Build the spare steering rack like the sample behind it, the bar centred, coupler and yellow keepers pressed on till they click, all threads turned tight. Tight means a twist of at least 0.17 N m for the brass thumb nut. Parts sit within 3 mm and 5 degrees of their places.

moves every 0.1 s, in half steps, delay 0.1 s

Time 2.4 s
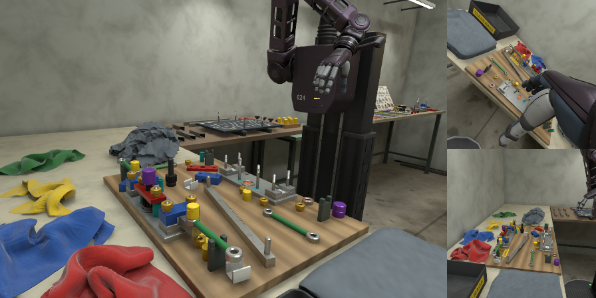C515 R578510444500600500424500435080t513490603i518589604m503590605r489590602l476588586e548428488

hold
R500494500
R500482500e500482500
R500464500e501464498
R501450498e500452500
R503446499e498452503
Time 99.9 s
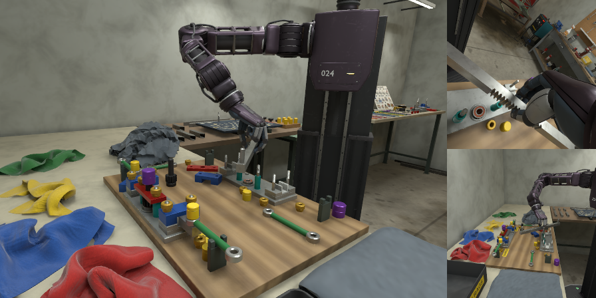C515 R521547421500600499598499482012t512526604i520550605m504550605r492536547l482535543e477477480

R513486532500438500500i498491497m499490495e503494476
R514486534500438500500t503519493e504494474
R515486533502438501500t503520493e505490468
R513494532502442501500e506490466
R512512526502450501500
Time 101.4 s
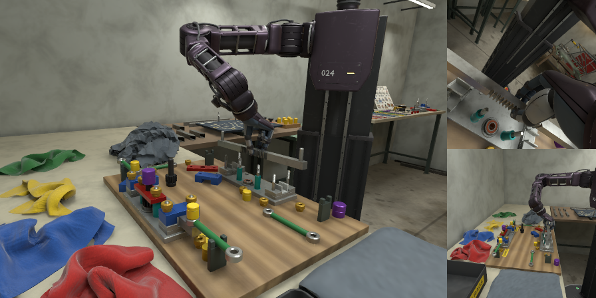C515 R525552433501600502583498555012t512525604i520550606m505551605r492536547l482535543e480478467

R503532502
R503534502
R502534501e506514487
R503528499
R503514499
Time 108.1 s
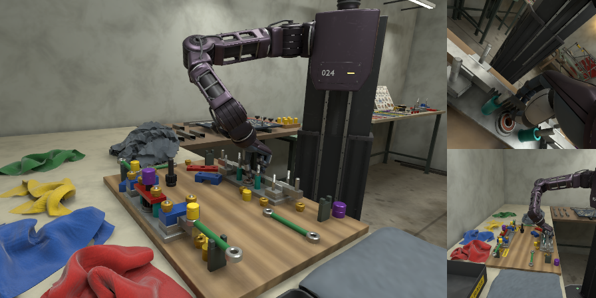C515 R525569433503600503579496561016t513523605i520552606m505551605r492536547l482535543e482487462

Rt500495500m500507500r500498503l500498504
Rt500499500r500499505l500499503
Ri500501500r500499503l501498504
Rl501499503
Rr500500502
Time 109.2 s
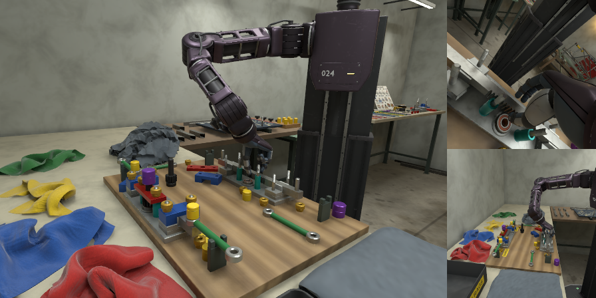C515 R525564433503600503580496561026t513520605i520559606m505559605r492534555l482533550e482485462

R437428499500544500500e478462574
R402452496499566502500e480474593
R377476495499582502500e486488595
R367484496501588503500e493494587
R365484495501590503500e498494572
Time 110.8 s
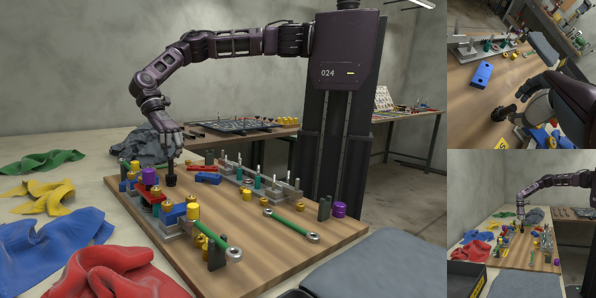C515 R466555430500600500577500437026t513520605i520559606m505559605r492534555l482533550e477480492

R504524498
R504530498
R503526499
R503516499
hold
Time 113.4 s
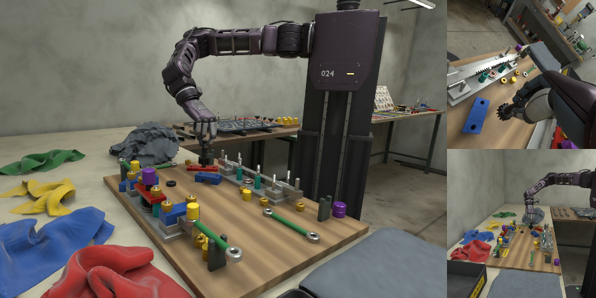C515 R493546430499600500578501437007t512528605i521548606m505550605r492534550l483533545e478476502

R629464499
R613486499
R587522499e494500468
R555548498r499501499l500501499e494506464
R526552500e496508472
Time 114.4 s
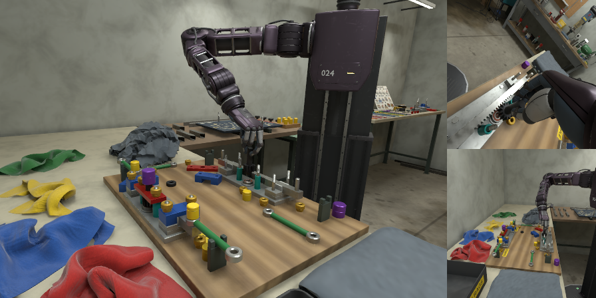C515 R520551429500600500578500437007t512528605i521548606m505550605r491535547l482535543e477477495

hold
hold
R501498498
hold
hold
hold
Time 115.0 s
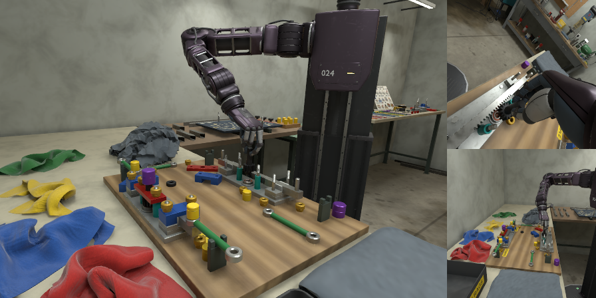C515 R520551429500600500578500437007t512528605i521548606m505550605r491535547l482535543e477477495

R503502499
R503508499500502500500
R502510501
R502508501
R503506499
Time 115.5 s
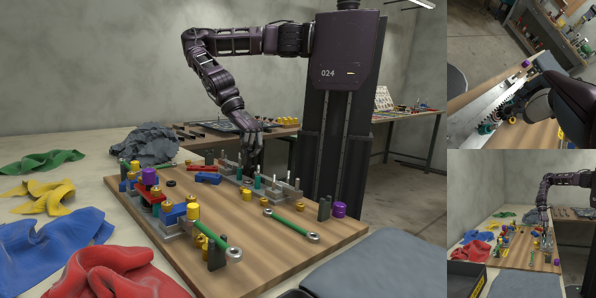C515 R520553429500600500577500436007t512528605i521548606m505550605r491535547l482535543e477477495

R503506499
R503508499
R503510499
R503510499
R503510499e501510503
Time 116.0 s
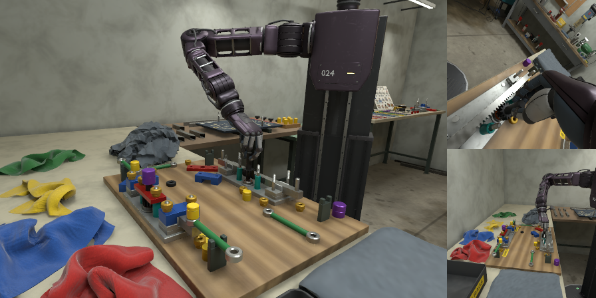C515 R520555429500600500577500436007t512528605i521548606m505550605r491535547l482535543e477478494

R502512501
R502510501
R503506499
hold
hold
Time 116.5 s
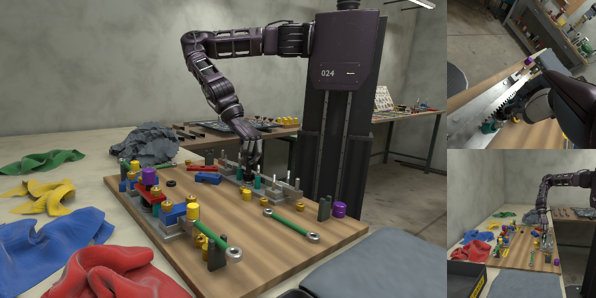C515 R520558429500600500577500436007t512528605i521548606m505550605r491535547l482535543e477480493

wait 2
Rt502510497i498495498m500496498
Rt501503499i499498499m500499499
Rt500499500i500501500m500501500
Rt500497500i500503500m500503500
Rt500495500i500505500m500505500
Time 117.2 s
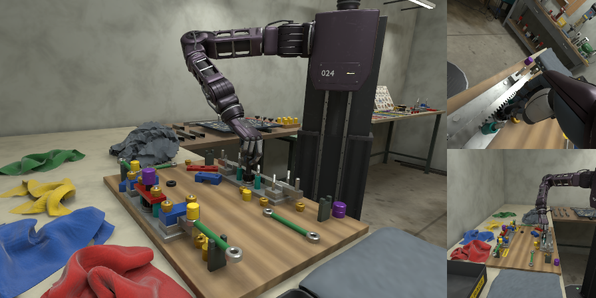C515 R520558429500600500577500436010t512527605i521549606m505551605r491535547l482535543e477480493

Rt500487499i500515499m500514500r500500503l500500502
Rt500490499i500513499m500510500r500499503l500499503
Rt500494500i500508500r500499506l501498505
Rl500499503
Rt501500500l500500503
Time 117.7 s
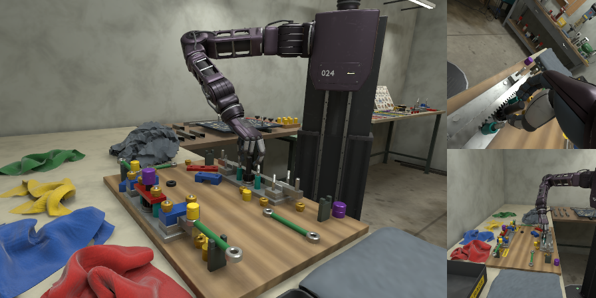C515 R520558429500600500577500436034t512516604i521563605m505563605r491534551l482534546e477480493

Ri499500500r500500502l500500501
Rl501499502
R502498501l500500501
R502480501r500500501l500500501
R503462499
R503454499
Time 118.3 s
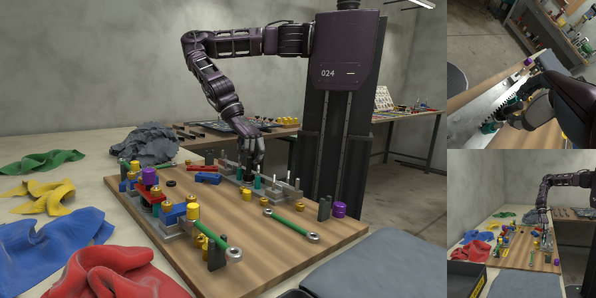C515 R520555429500600500577500436034t513516604i520563605m505563605r491534555l482533549e477479494

R503460499
R503476499502500501500
hold
hold
hold
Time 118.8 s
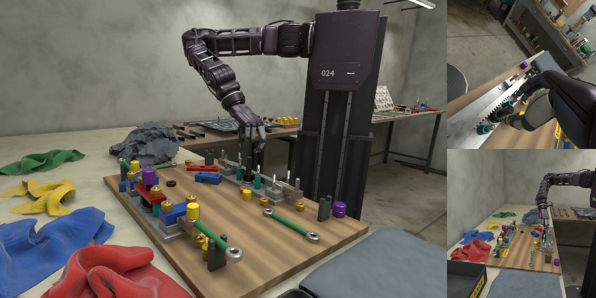C515 R520549429499600501577501436034t513516604i520563605m505563605r491534555l482533550e478477497

B500500499
B500500492
B500500479
R502498501 B500500464
B501500451
B501500440
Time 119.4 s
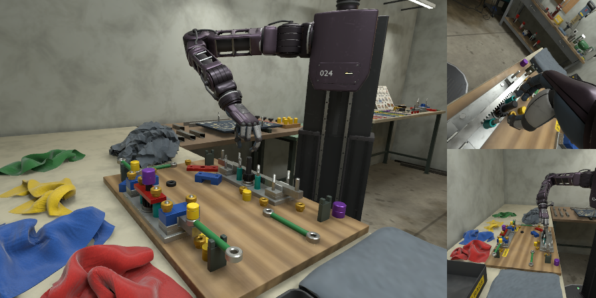C515 R517549434499600501573501432034t513516604i520563605m505563605r491534555l482533550e478477504

B501500433
B501500426
B501500426
B501500429
B501500434
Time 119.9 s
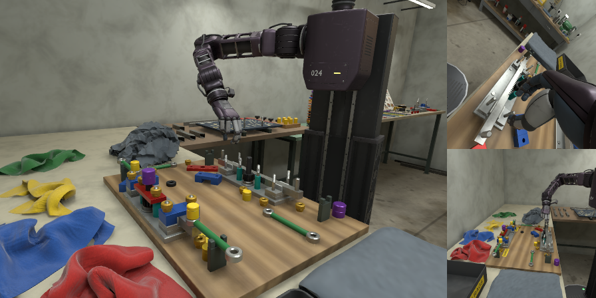C515 R506549455500600501554501416034t513516604i520563605m505563605r491534555l482533550e486477533

B501500443
B500499454
B500499467
B500500483
hold
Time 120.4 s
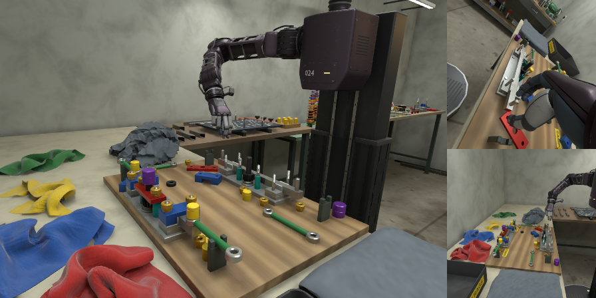C515 R502549474500600501537501407034t513516604i520563605m505563605r491534555l482533550e497477554

hold
hold
hold
hold
R497506482500510500500t500494500i500506500m500506500
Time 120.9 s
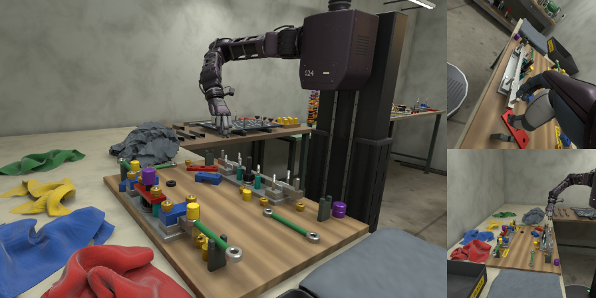C515 R502549475500600501536501407034t513516604i520563605m505563605r491534555l482533550e498477555

R490516459500522500500
R482532433500536500500
R478544416500546500500
R476552405499552502500
R474556400497556501500
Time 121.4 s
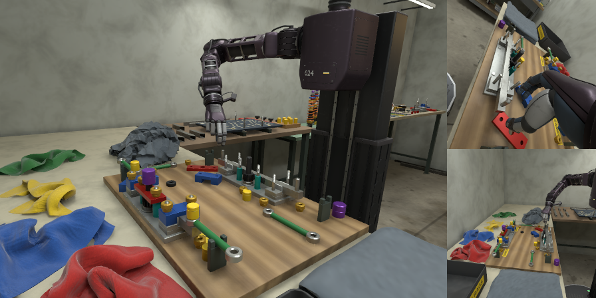C515 R498554464500600502515501401046t513510604i520568605m506569605r491534555l482533550e492480545

R475554403496556502500
R477548411496550502500
R483536431498540503500
R487526452499528502500
R494514475499516502500
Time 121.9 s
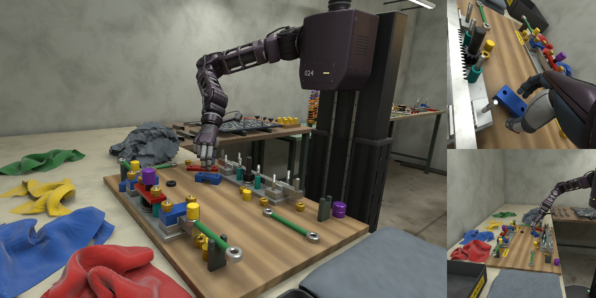C515 R492567442500600500473500404046t513510604i520569605m506569605r491534555l482533550e488497526

hold
hold
hold
hold
R503516499502498501500
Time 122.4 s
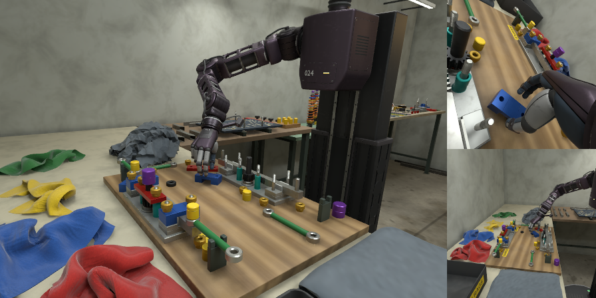C515 R491569439500600500467499406046t513510604i520569605m506569605r491534555l482533550e488500523

R506528499
R506524499
hold
hold
R501500498
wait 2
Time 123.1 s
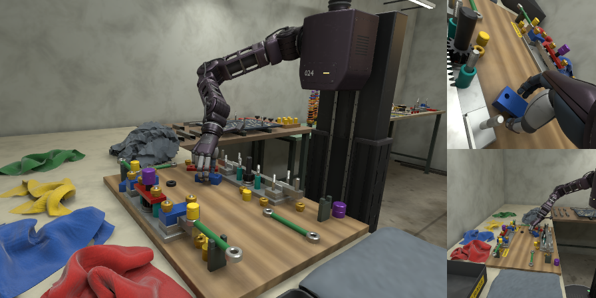C515 R492573439499600500468500405046t513510604i520569605m506569605r491534555l482533550e489502522

Rt500506500i500495500m500495500
hold
Ri500495500m500495500
Rt500504500i500495500m500495500
Rt500503500i500495500m500495500
Rt500503500i500495500m500495500
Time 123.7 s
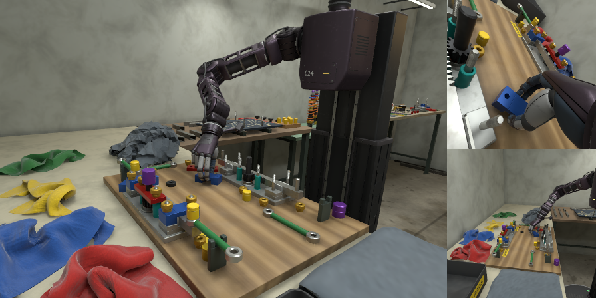C515 R492573439499600500468500405034t513516604i520563605m505563605r491534555l482533550e489502522

Rt500501500i500499500m499500500
Rt500509499i500496499m500497499r500500499
Rt501518496i499493498m500493497r500500498l501500498
Rt502523493i499490497m500490496
R503486499t502521494r500500498
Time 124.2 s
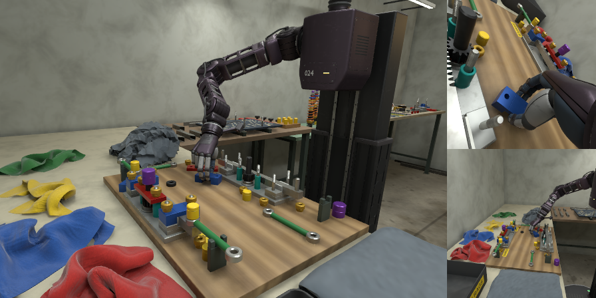C515 R492573439499600500468500405029t513518604i520560605m506560605r491534554l482533548e489502522

R503462499t502522494i499488497m499489497r500500498l501500498
R503434499r500500498
R503414499r500500498l500500498e485448512
R510404495500494500500
R526404485500486500500r500500498l500500498
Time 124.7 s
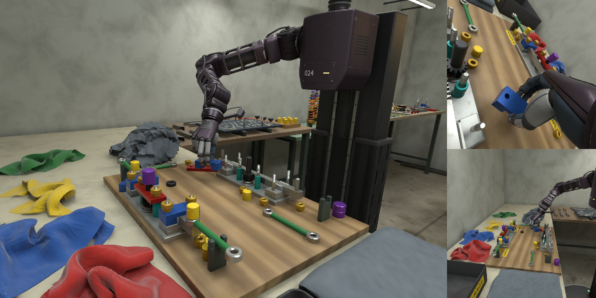C515 R492559439499600500468500405029t513518604i520560605m505560605r492534551l482533546e487496524

R554424470500470500500
R586458452500452500500
R608484439500440500500r500501498l500501499
R616494433500434500500e491488403
R616494433500432500500e498486393
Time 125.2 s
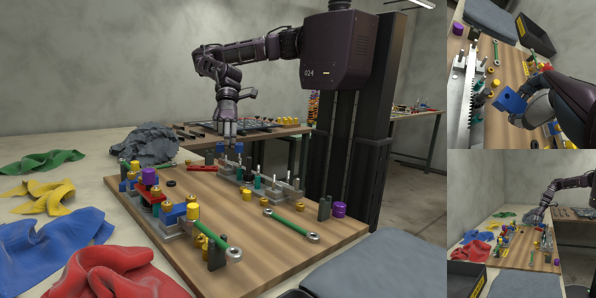C515 R509547429499600500502500400029t513518604i520560605m505560605r492535549l482534544e484489515

R615494434500432500500e505486388
R610500439500438500500e514490389
R600510444500444500500r500501499l500501499
R576524457500458500500
R543536475500476500500
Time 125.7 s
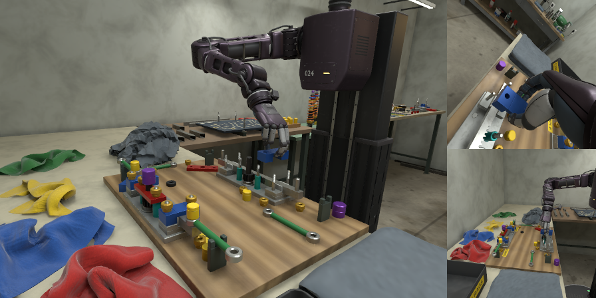C515 R535548414499600500553500415029t513518604i520560605m505560605r492535548l482535543e486486488

R517534492
R504518500500498500500
R502504501
hold
hold
hold
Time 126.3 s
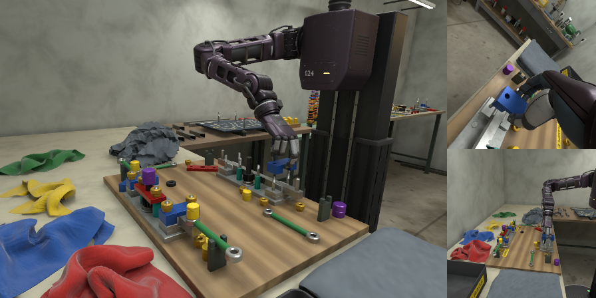C515 R539553412499600500558501419029t513518604i520560605m505560605r492536547l482535543e489489482

R502502501
R503504502499498502500
R504506500
R504506500
R503508499
R503508499
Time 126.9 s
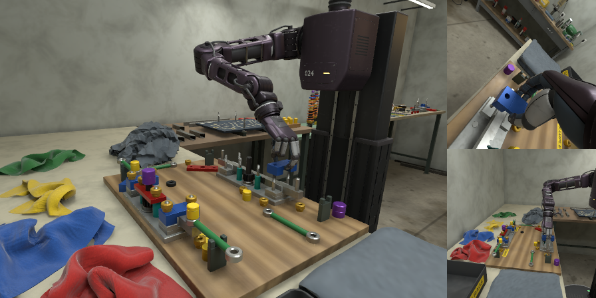C515 R539554412498600499559501419029t513518604i520560605m505560605r492536547l482535543e489490482

R503506499
R502506501
hold
hold
hold
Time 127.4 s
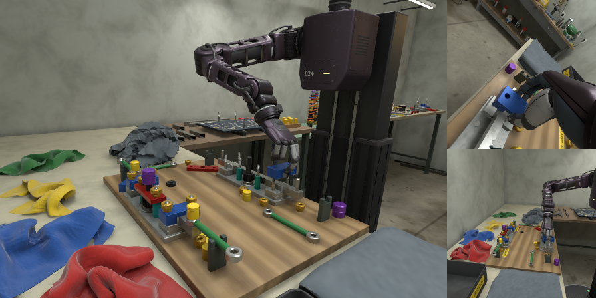C515 R539556412498600499559501419029t513518604i520560605m505560605r492536547l482535543e489491482

R501520498
R503540499
R503544499
R503534499
R503520499
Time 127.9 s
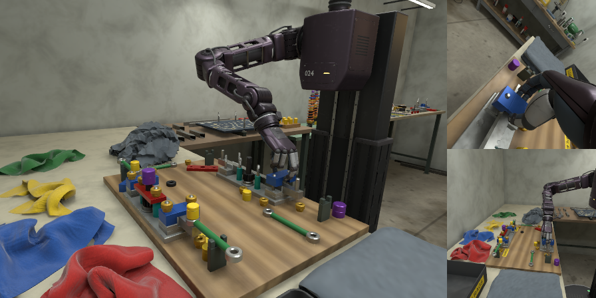C515 R539562412498600500559501419029t513518604i520560605m505560605r492536547l482535543e490495482

hold
hold
hold
hold
Rt501512497i499494499m500494498
Rt500499500i500499500m500499500
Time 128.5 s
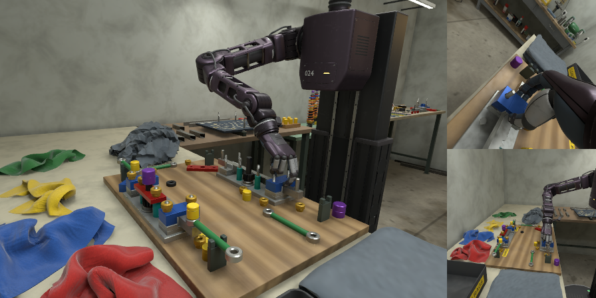C515 R539565412498600499559501419029t513518604i520560605m505560605r492536547l482535543e491497482

Rt500498500i500502500m500502500
Rt500496500i500504500m500504500
Rt500496500i500505500m500505500
Rt500497500i500503500
Rr500499503l500500501
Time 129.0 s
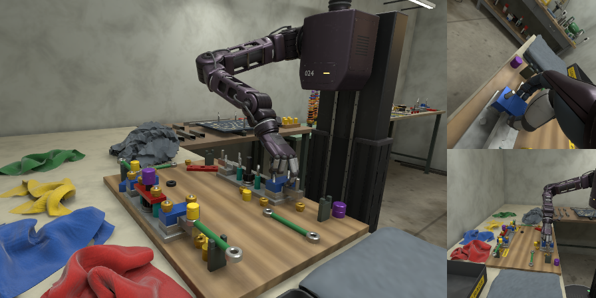C515 R539565412498600499559501419038t513513604i520564605m505564605r492536547l482535543e491497482

Ri500501500l500498504
Rr500497504l500499503
Rr500499505l501498503
R503486499l501499504
R503462499502500501500
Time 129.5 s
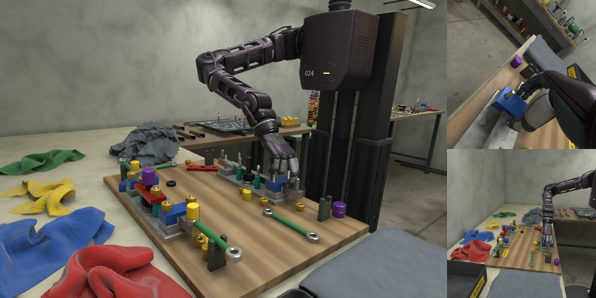C515 R539565412498600499559501419040t513512604i520565605m505565605r492533553l482533547e491497482

R499432502r500500502
R494408506500502500500t500501500e482438510
R474416527500510500500e474438538
R445446555500520500500
R418482581501528498500
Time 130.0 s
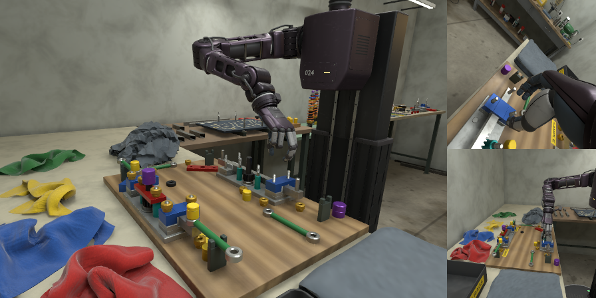C515 R534547417498600500554501416040t513513604i520565605m505565605r492534555l482533550e485485489

R403502593501532498500
R402512595501532498500
R403514593500532500500
R404512591500532500500e513484625
R403512593500532500500
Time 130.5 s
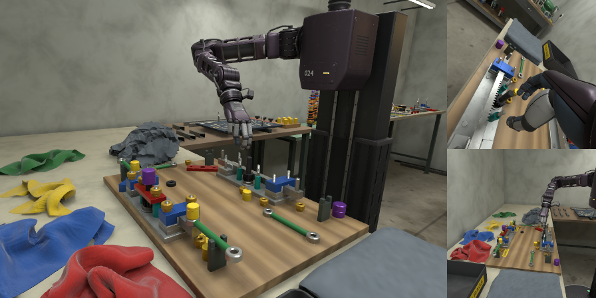C515 R512549438499600500532500405040t513513604i520565605m505565605r492534555l482533550e483484516

R402512595500532500500
R403514593501532498500
R409524587501530498500
R421540576502526501500
R443560554502520501500
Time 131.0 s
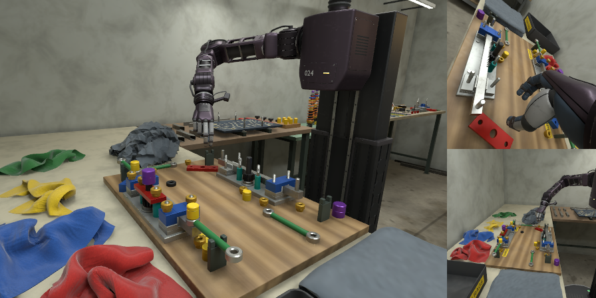C515 R488553461500600499505499400040t513513604i520565605m505565605r492534555l482533550e490481542

R470574526
R490576508e492522479
R500568500
R501544498
R503522499
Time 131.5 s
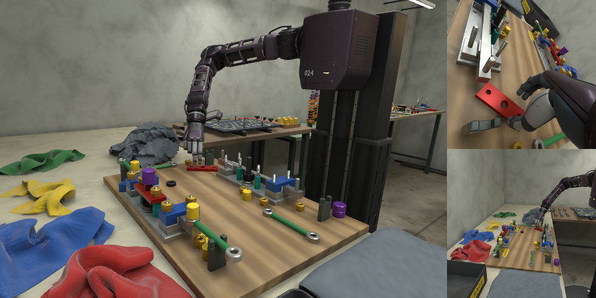C515 R482570466500600500499500400040t513513604i520565605m505565605r492534555l482533550e491486542

hold
hold
hold
R503514495t500497500i500503500m500503500
R503526495499502502500
R503524495
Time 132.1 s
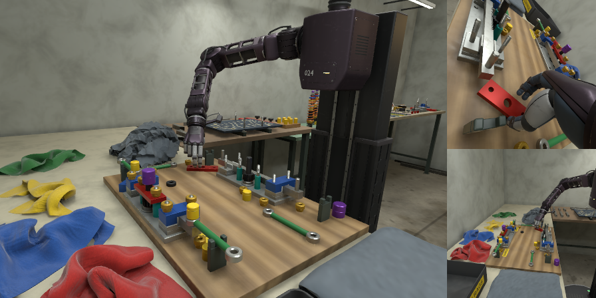C515 R482572466500600500499500400040t513513604i520566605m505566605r492534555l482533550e491487540

hold
hold
hold
Rt500506500i500495500m500495500
hold
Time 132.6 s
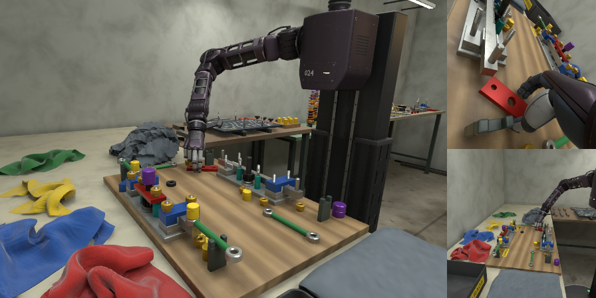C515 R482575465500600499498499400045t513511604i520568605m505568605r492534555l482533550e490489539

Ri500495500m500495500
Rt500504500i500495500m500495500
Rt500504500i500495500m500495500
Rt500504500i500495500m500495500
Rt500499500i500498500m501500500
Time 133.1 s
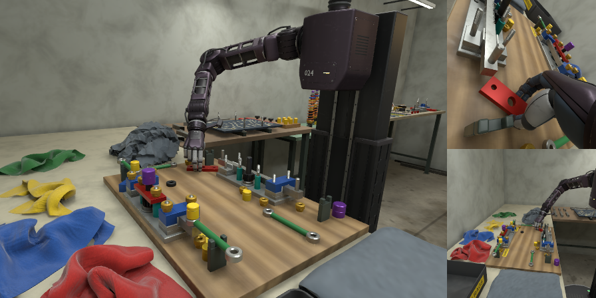C515 R482575465499600499498499400032t513516605i520560605m505560606r492534555l482533550e490489539

Rt500509498i500497499m500497498r500500499
Rt501518496i499493498m500493497r500500498l500500498
Rt502524493i499490497m499489496r500500497
R503486499t502522494l501500498
R503460499t502522494i499489498m500489497r500500498l501501498
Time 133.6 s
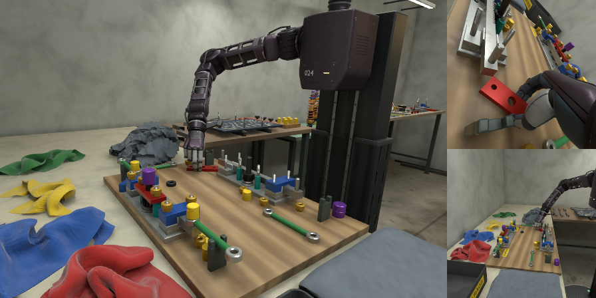C515 R482575465500600500498499400029t513518604i520559605m505560605r492534553l482533548e490489539

R501430498r500500498
R503406499r500500498l500500498
R510398492500488500500
R525406478503466499500m499489496r500500498l500500498
R540432461503440499500
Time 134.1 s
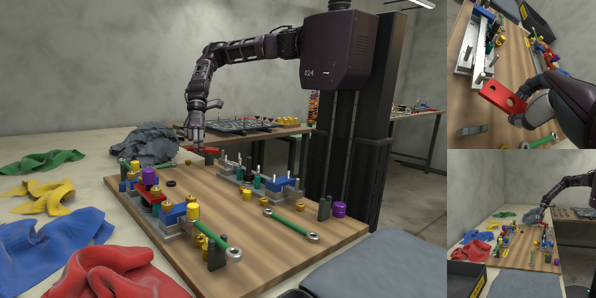C515 R483556465499600499503499400029t513518604i520559605m506559605r492533551l482533545e492482545

R553464448501420498500
R559486442498410499500r500501498l500501499e467508419
R560496441500406500500e468510407
R560496441500406500500e472516396
R563496440500406500500e478516390
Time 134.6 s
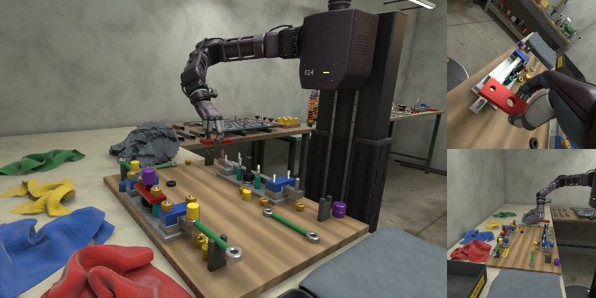C515 R496549452499600500567501426029t513518604i520559605m505559605r492534548l482534544e486481531

R562496442500406500500t503522494i499489497r499501499l500501499e486514381
R562496442500406500500e495510375
R562494442500406500500e505506365
R562494442500406500500e516484360
R561494443500408500500e529458349
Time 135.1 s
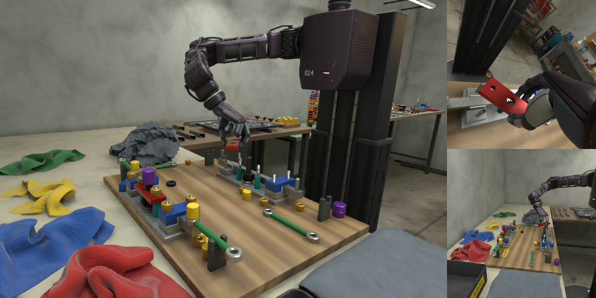C515 R511548438500600500600500498029t513518604i520559605m505559605r491535547l482535543e483484501

R557496446500412500500e543446353
R549504455500426500500e550454376
R536518468500446500500e543484414
R519522484499470502500e528502451
R509514494
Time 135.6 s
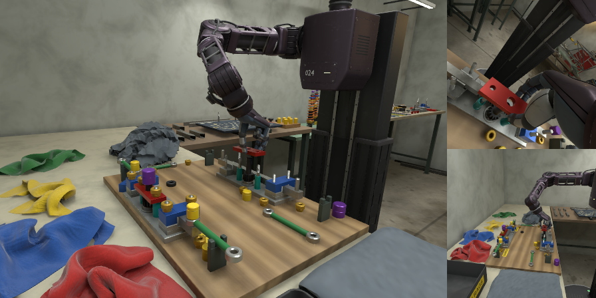C515 R522551426500600500582499557029t513518604i520559605m505559605r491535547l482535543e494476467

hold
hold
R502498501500500500500
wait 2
R504502500502502501500
R506504501503504499500
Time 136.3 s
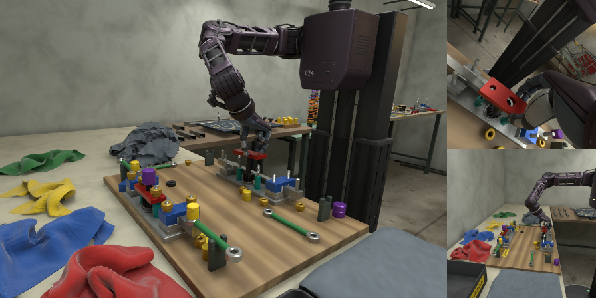C515 R522551426500600500581500558029t513518604i520559605m505559605r491535547l482535543e495476467

R506506501503504499500
R504506500
R503508499
R502506501
R502508501
